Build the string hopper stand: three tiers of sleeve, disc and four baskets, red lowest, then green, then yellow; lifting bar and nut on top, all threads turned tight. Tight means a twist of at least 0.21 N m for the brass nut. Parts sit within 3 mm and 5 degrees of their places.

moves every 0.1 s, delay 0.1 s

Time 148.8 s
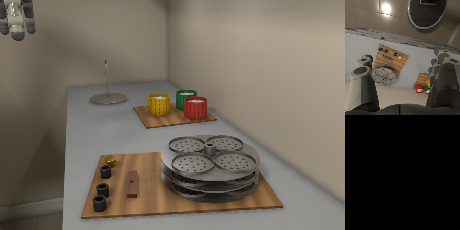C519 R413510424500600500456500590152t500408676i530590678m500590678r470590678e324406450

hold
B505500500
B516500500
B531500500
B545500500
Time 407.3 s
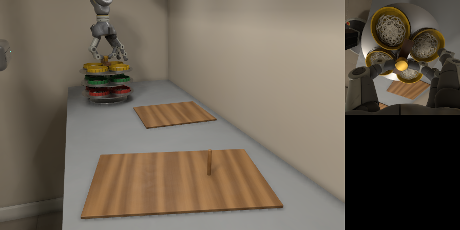C519 R418557619500600500578500563026t500473658i530596675m500522660r470597675e388435542

R499500500500553500500
R498500500500554500500
R498500500500554500500
R499500500500555500500
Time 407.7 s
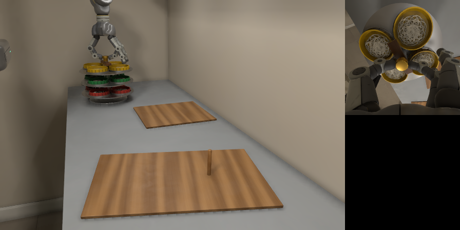C519 R418558619500600500599500485026t500473658i530595676m500522660r470595677e383434545

R498500500500555499500
R498500500500555499500
R499500500500555500500
R499500501500555500500
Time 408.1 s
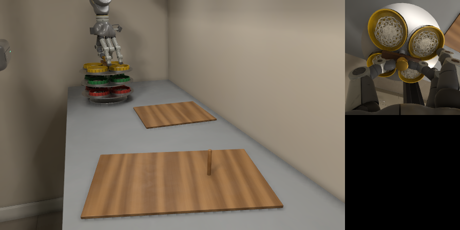C519 R418558618500600500554500416026t500473658i530595676m500522660r470595677e375433549

R499501501500555500500
R499500501500555500500
R499500500499552500500e486503508
R499501500499543500500
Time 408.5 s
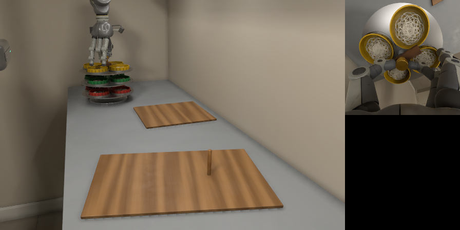C519 R418558619500600500473500404026t500473658i530595676m500522660r470595677e368434553

R500500500500532500500
R500500500500516499500
R500500500500504499500
R500500500500500500500
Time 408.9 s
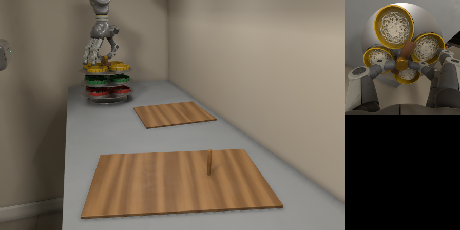C519 R417558619500600500438500422026t500473658i530595676m500522660r470595677e364435555

hold
Rt500504498m500492497
Rt500501499m500497499
R500499500t500499500m500501500
Rt500498500m500502500
Rt500497500m500503500
Rt500495500i500502499m500505499r500502499
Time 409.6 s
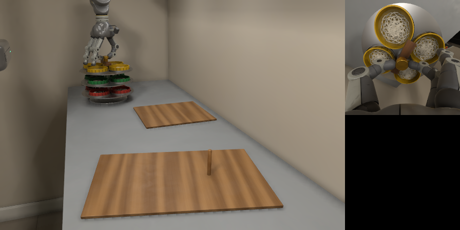C519 R417557619500600500438500421029t500471658i530595676m500524660r470595677e364435555

R500500500500497500500t500495500i500515492m500506500r500516491
R500500500500486500500t500498500i500520489r500519489
R500500499500473500500i500522486r500519488
R500500499500459501500i500514490m500501500r500515489
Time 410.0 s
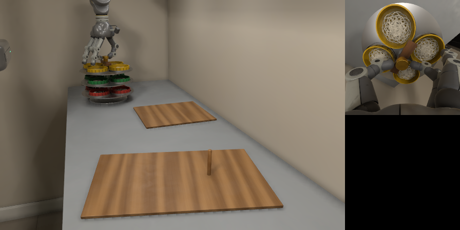C519 R417557619500600500446500416039t500467658i530607670m500529660r470607670e365434555

R501500499500449500500i500509492r500512491
R501500500500446500500i500506495
R500500500500446500500r500504497
R500499500500446500500r500501499
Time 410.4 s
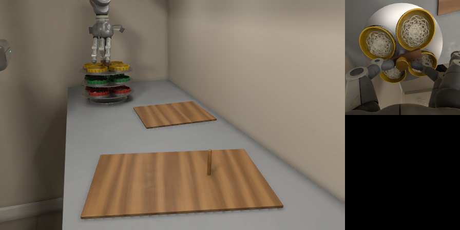C519 R418558619500600500516500401040t500467658i530622659m500530660r470623658e371433551

R501499500500446500500i500501499
R501500500500446501500
R500500500500445501500r500502498e519501490
R500500500500445500500
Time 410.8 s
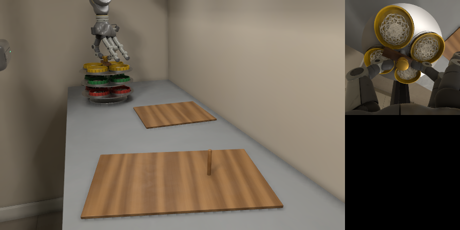C519 R418557619500600500584500446040t500467658i530624658m500530660r470623659e377433548

R500500500500446500500
R500500500500446500500
R500500501500446500500
R500500500500447501500
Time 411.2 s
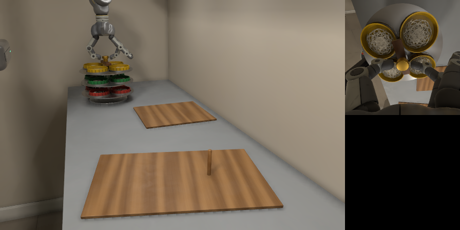C519 R418557619501600500596499527040t500467658i530623658m500530660r470623659e384434544

R500500500500448501500
R500500500500448500500
R499500500500448500500
R499500500500449500500
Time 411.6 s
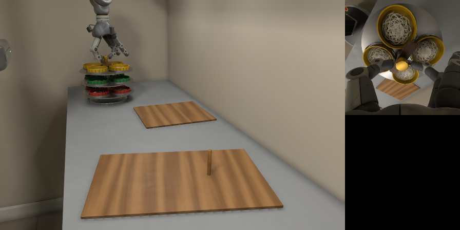C519 R418557619500600500545500589040t500467658i530623658m500530660r470623659e390435540

R500500500500448500500e515506492
R500500499500448500500
R500500499500449500500
R499500500500449500500
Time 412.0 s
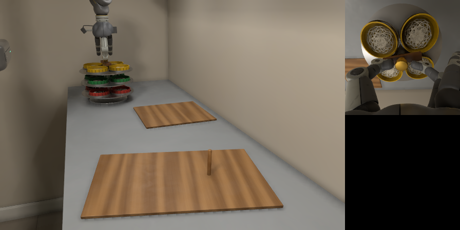C519 R418557619500600500467500594040t500467658i530623658m500530660r470623659e396437537

R500500500500450500500
R501500500500451500500
R500500499500451500500
R500500500500454500500
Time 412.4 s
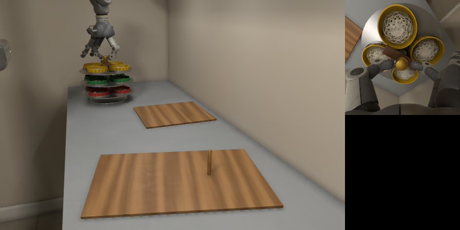C519 R418557619500600500410500544040t500467658i530623658m500530660r470623659e401440534

R500500500500461500500
R500500500500472500500
R499500500500487500500
hold
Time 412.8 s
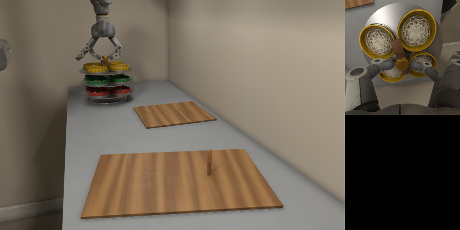C519 R417557619500600500401500486040t500467658i530623658m500530660r470623659e404442533

hold
hold
R501500499t500505500m500495500r500502498
hold
Rt500505500m500495500
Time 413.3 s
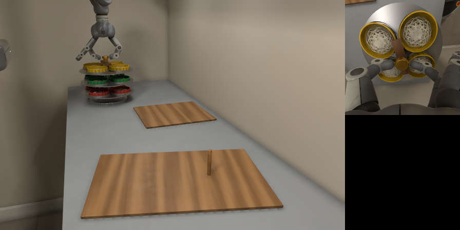C519 R417557619500600500401500484038t500468658i530623658m500530660r470623659e404442532

Rt500503500m500495500
Rt500498500m500495500
R499500500m500499500
Rt500501499i500501499m500497498r500502498
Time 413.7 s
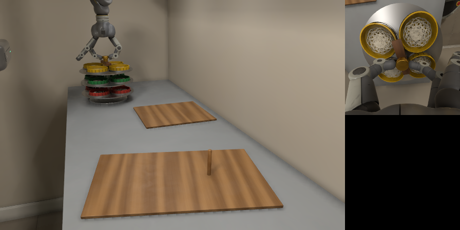C519 R418557619500600500401500484029t500472658i530623658m500524660r470622660e404442532

R500500500500502499500t500505498i500497503m500493496r500498501
R500500500500513499500t500507497i500493506m500489495r500494505e499500501
R500500500500526500500i500490508r500492506
R501500500500538501500t500507498i500491507m500489496r500494504
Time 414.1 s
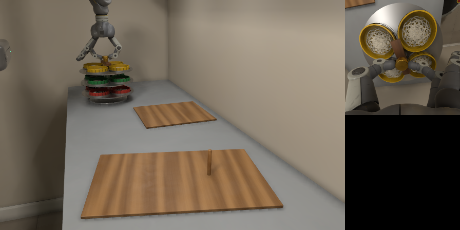C519 R417558619501600500400501493027t500472657i530620661m500522659r470617664e404442533

R501500500500546500500i500492506r500496503
R500500500500549500500t500507498r500499501
R500500500500550500500i500496502
R500500499500551500500
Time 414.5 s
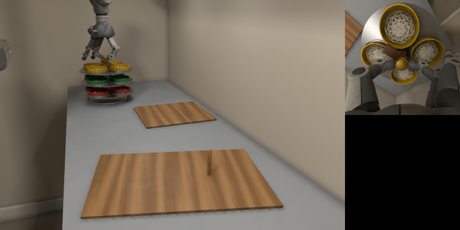C519 R417558619500600500417500555026t500473657i530611669m500521659r470608670e400440535

R500500499500552500500
R500500499500552500500i500494503r500499500
R500500499500552500500i500492505
R499500499500552500500
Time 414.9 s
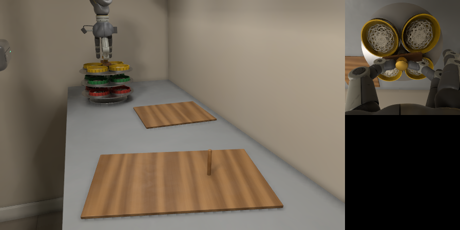C519 R418558619500600500482500598026t500473657i530607670m500522659r470608670e395437538

R499500499500553500500i500494503r500495503e491497505
R499500499500553500500i500498501r500493504
R499500499500552500500
R499500500500552500500i500498500
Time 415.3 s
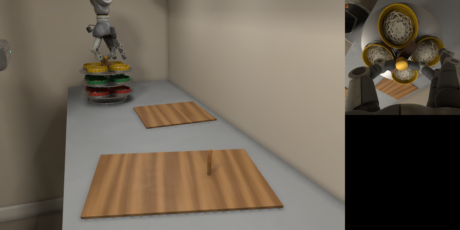C519 R418558619500600500559500581026t500473657i530598675m500522660r470604672e390436540

R499500500500552500500i500498500r500497501
R499500500500552500500
R499500500500554500500i500498501r500497501
R499500500500555500500r500496501
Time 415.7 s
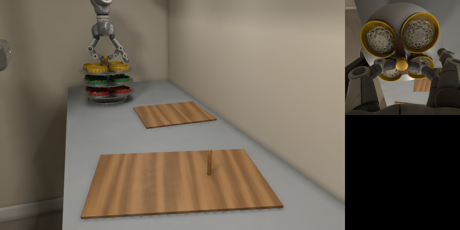C519 R418558619500600500599500513026t500473657i530597675m500522660r470599675e384434544

R499501500500555499500
R499501500500555499500
R499500500500555500500
R499500500500554500500
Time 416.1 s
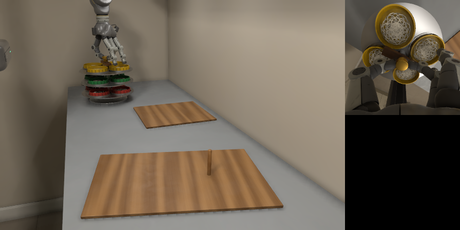C519 R418558618500600500575500434026t500473657i530595676m500522660r470595676e377433548

R499501501500555500500
R499501501500555500500
R499500500500555500500e486502509
R500501500499553500500
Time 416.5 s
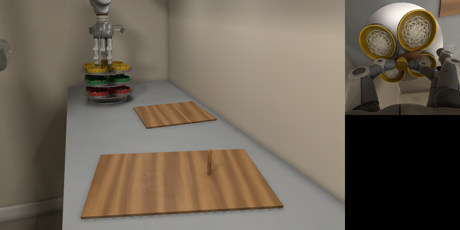C519 R418558618500600500500500400026t500473657i530595676m500522660r470595676e370434552

R500501500499543500500
R500500500500531499500
R500500500500516499500
R500500500500505500500
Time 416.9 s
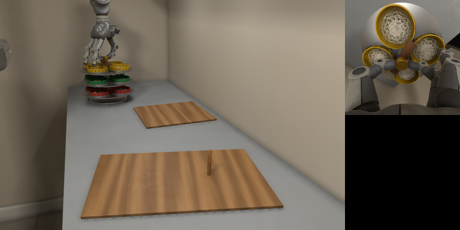C519 R417558619500600500438500422026t500473657i530595676m500522660r470595676e364435555

hold
hold
Rt500505498m500492497
Rt500501499m500498499
R500499500t500499500m500501500
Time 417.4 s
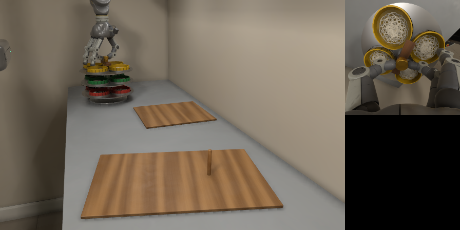C519 R417558619500600500434500424027t500472658i530595676m500523660r470595676e364435556

Rt500498500m500502500
Rt500497500m500503500
R500500500500497500500t500495501i500502499m500505500r500502499
R500500500500486500500t500495500i500515492m500506500r500514493
R501500499500473500500t500498500i500517491r500517491
R501500499500459500500i500516490r500520488
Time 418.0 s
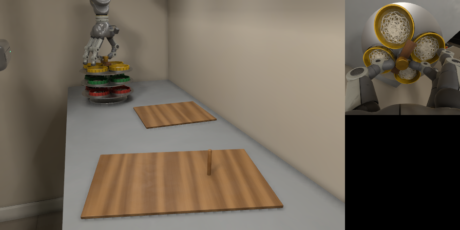C519 R417558619500600500442500419036t500468658i530598675m500528660r470598674e364435555

R501500499500449500500i500516489r500515490
R500500500500446500500i500513490r500512491
R500500500500446500500i500509492r500508493e519498489
R500500500500445500500
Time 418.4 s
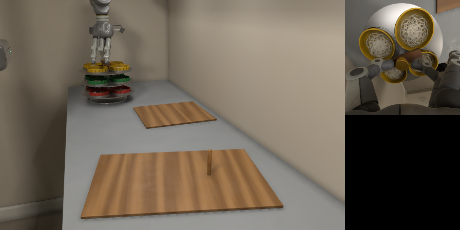C519 R418558619500600500510500401039t500468658i530621660m500530660r470619661e370433552

R501499500500445501500i500505496
R500500500500445501500i500503497r500502499
R500500500500445500500
R500500500500446500500i500505496
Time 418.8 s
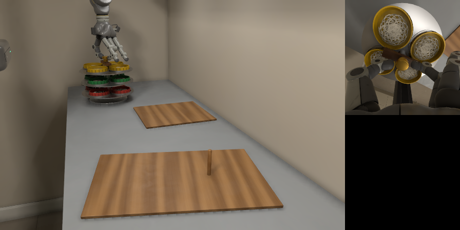C519 R418558619500600500582500443039t500468658i530621660m500530660r470624657e378433547

R500500500500446501500i500505496
R500500500500446501500
R500500500500447500500i500503497
R500500500500447500500
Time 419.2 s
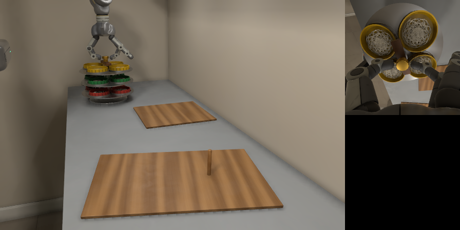C519 R418558619500600500597500523039t500468658i530623658m500530660r470625657e384434544

R500500500500448500500
R500500500500448501500
R500500500500448501500
R500500500500448500500e516506492
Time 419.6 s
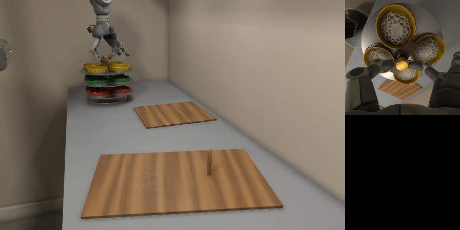C519 R418558619500600500550500587039t500468658i530624657m500530660r470625657e390436540

R499500500500448500500
R500500500500448500500
R500500500500448500500
R499500500500450500500
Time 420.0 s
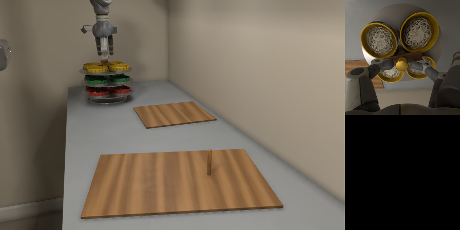C519 R418558619500600500471500596039t500468658i530625657m500530660r470625657e396438537

R499500500500450500500
R500500499500450500500e514508493
R500501499500452500500
R501501499500459500500
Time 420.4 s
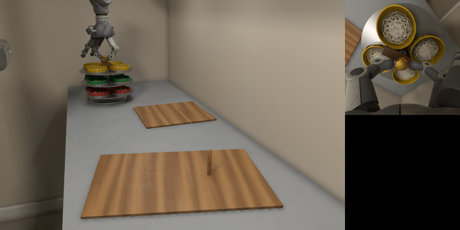C519 R417558619500600500412500547039t500468658i530625657m500530660r470625657e402441534

R500500500500469500500
R499500500500483500500
R500500500
hold
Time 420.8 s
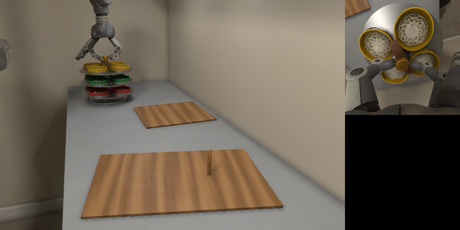C519 R418558619500600500400500501039t500468658i530625657m500530660r470625657e404442532

hold
Rt500505500m500495500
hold
Rt500505500m500495500
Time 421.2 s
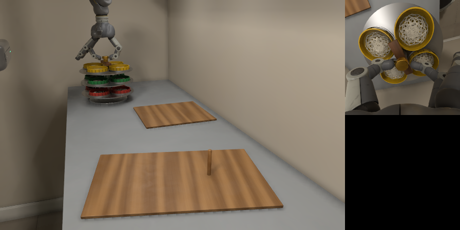C519 R417558619500600500400500501036t500469658i530625657m500528660r470625657e404442533

Rt500503500m500495500
R500499500500500501500t500498500m500495500
Rm500495500
Rt500504498i500497502m500492496r500498501
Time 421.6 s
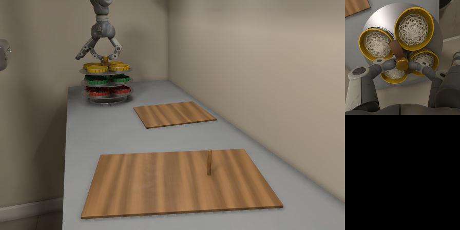C519 R417558619499600500400499501029t500471658i530625657m500524661r470625657e405443533

Rt500511495i500493506m500484491r500495504
Rt500516493i500493506m500477486r500493506
R501500500500502500500t500514493i500492506m500478487r500492506
R500499500500513500500t500515494i500492506m500476488r500492506e500500500
